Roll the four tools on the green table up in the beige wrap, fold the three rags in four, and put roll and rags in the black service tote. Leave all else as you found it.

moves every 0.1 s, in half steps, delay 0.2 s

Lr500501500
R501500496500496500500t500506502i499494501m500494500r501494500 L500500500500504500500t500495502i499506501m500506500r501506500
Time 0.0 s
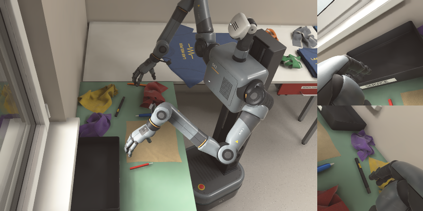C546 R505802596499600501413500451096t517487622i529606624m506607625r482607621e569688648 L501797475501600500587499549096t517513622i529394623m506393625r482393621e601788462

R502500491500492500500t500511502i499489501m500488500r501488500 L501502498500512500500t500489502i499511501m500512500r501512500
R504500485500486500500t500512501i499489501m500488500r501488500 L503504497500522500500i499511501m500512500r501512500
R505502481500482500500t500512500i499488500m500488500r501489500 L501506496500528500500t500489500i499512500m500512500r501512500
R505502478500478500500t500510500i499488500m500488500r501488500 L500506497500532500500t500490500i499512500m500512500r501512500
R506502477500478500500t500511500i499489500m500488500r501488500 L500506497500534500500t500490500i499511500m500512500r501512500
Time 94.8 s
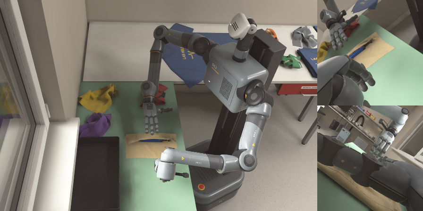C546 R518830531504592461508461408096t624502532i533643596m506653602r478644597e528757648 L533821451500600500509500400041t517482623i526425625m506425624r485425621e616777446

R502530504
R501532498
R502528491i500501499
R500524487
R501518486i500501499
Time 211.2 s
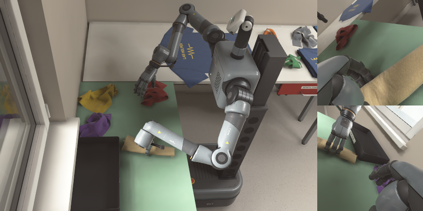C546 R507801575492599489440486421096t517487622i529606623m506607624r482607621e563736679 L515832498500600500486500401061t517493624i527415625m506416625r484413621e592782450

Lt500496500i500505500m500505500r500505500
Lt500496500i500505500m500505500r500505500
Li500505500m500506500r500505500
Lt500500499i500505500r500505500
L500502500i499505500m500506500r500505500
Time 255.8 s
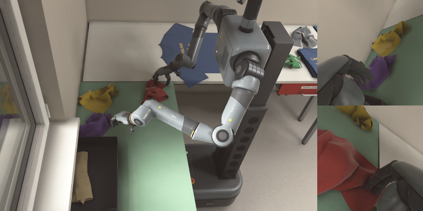C546 R532833628499600500402499518050t517513624i527580625m506580624r484581621e594732686 L483798502493600505576508436068t517496624i527411625m506411624r484411621e588751457

Ri499494500
Rt500505500i499494500m500495500r500495500
Rt500504500i499494500m500495500r500495500
R504506501t500504500i499494499m500495500r500495500
Rt500504500i499493499m500495500r500495500
Rt500504500i499494500m500495500r500495500
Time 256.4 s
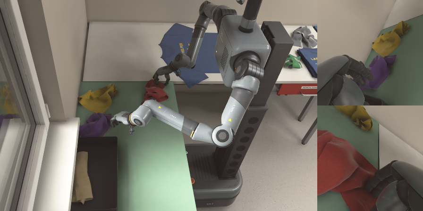C546 R532833628499600500402499517039t517519624i526575625m506574624r485575621e594732686 L483798502493600505576508436068t517496624i527411625m506411624r484411621e588751457

Rt500504500m500496500r500495500
R502506501t500505500i500496500m500496500r500495500
Rt500505500i499494500m500495500r500495500
Rt500505500r500495500
Rt500505500i500495500m500496500r500495500
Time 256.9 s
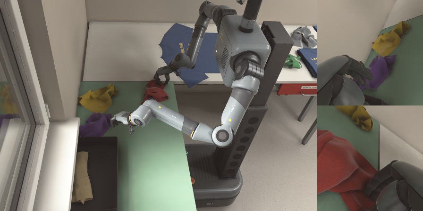C546 R532833628500600500402500517026t517524624i525567625m506567624r486566621e594732686 L483798502493600505576508436068t517496624i527411625m506411624r484411621e588751457

R503508503t500505500i499494500m500495500r500495500
Rt500505500i499494500r500495500
Rt500506500i499494500m500495500r500495500
R503506503t500506499i499494499m500495500r500495500
Rt500507499i499494499r500495500
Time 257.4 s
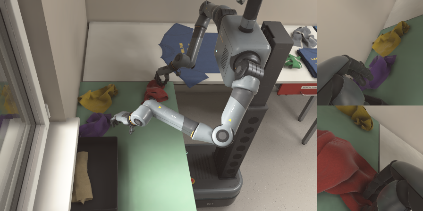C546 R532833628500600500402500517014t517530624i525560625m506560624r486560621e594732686 L483798502493600505576508436068t517496624i527411625m506411624r484411621e588751457

Rt500507500i499494500m500495500r500494500
R502506501m500495500r501494500
Rt501507500i499494499m500495500r500495500
Rt501503499m500495500
Rt501511497i499494498m500497499
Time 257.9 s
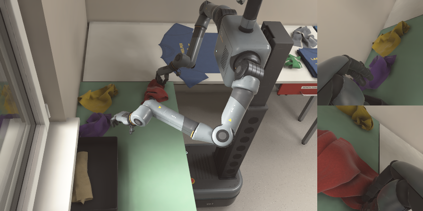C546 R532833628500600500402500517001t516536625i524553625m506553625r487551621e594732686 L483798502493600505576508436068t517496624i527411625m506411624r484411621e588751457

Rt503523492i499488495m500494497
Rt505534485i499482492m500492495
R503506503t506537483i498481491m500490494
hold
R500506503
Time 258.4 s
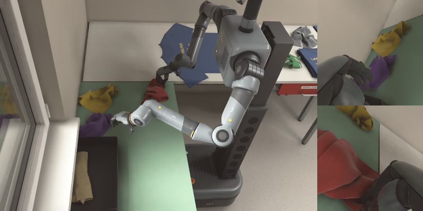C546 R532833628500600500402500517000t515540624i523545623m506553625r487548621e594732686 L483798502493600505576508436068t517496624i527411625m506411624r484411621e588751457

hold
hold
hold
hold
hold
R500508503
hold
R500506503
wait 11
R500494500
R500488500
R499476502
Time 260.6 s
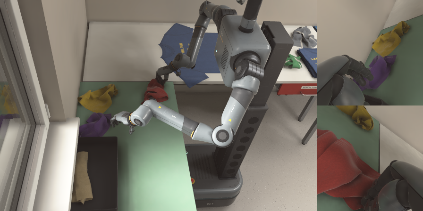C546 R532833628500600500402500517000t514541623i523545623m506553625r487548621e594732686 L483798502493600505576508436068t517496624i527411625m506411624r484411621e588751457

R498466499
R497462495499498502500
R495464491500496503500t507531485
R495466491502494504500
R493464489501494506500
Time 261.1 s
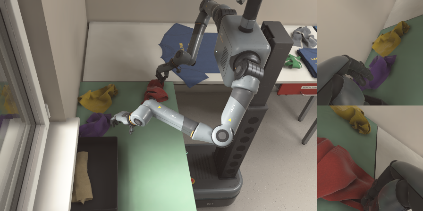C546 R532826627500600500401500517000t514541623i523545623m506554625r487548621e594727688 L483798502493600505576508436068t517496624i527411625m506411624r484411621e588751457

R493464489499494504500
R495466491500494503500
R494474492500496503500
R497484495500498503500
R497492497
